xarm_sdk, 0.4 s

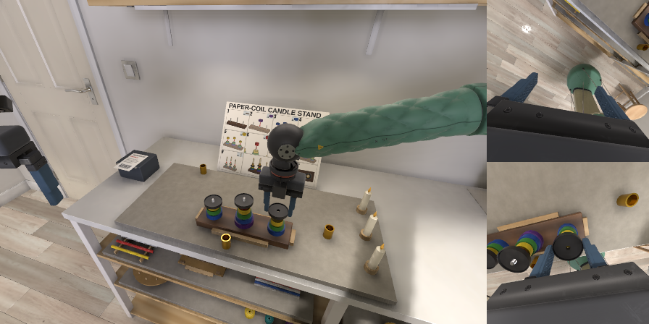R 601 -117 128, 0 0 -100, -34 -94 0, 55. L 446 364 327, 0 0 -100, 0 -100 0, 110. Camera 149 -1 585, 83 -3 -55, -4 -100 0
right.set_servo_cartesian([601.3, -117.3, 127.9, 180.0, 0.2, -19.8])
right.set_gripper_position(424)
left.set_servo_cartesian([446.4, 363.5, 326.6, 179.8, 0.0, 0.0])
left.set_gripper_position(850)

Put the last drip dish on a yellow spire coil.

right.set_servo_cartesian([602.2, -117.1, 123.8, 179.9, 0.2, -19.8])
right.set_gripper_position(346)
left.set_servo_cartesian([446.6, 363.8, 326.4, 179.8, 0.0, 0.0])
